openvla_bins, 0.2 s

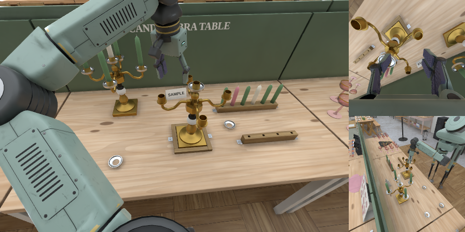R -3 -136 531, 9 59 80, -87 -35 36, 76. Base. Camera 1352, 0 -71 -70

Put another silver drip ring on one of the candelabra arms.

88 136 137 129 110 110 162 128 128 128
